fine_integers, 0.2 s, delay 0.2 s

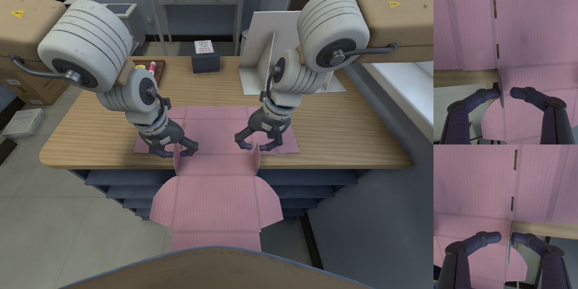R 366 -103 909, 0 15 -99, 1 -99 -15, 14, tips 0 -15 130, 0 16 131. L 345 103 909, 11 -14 -98, -1 -99 14, 14, tips 0 15 129, 0 -16 131. Base. Head 0 54. Camera 99 0 1310, 58 0 -82, 0 -100 0
36583,-10317,90884,-29955,-85,10,1442,0,-1505,12992,0,1598,13141,34500,10272,90879,29977,-6,1587,1394,0,1495,12948,0,-1559,13101,0,0,0,-7,9507

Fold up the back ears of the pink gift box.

36538,-6475,90011,-29912,-98,22,1867,0,-1549,13020,0,1886,13167,34543,6488,89966,29926,7,1680,1740,0,1533,12974,0,-1751,13134,3,-18,-1,-7,9507
